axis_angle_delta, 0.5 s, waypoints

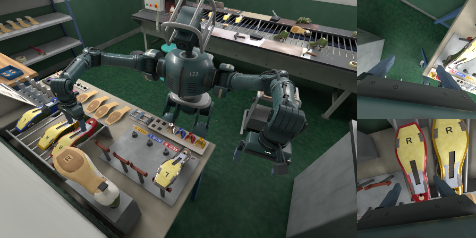R 537 -377 995, 13 -2 -99, -18 -98 0, 84. L 535 393 1127, 0 0 -100, 0 -100 0, 110. Base. Camera 881 250 1620, -65 -22 -72, -35 94 3

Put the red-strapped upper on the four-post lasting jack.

right position: 0.7 -0.1 -5.9; rotation: -0.68 -0.60 -0.42 0.1; gripper: 8.4
base: 0.0 0.0 0.0
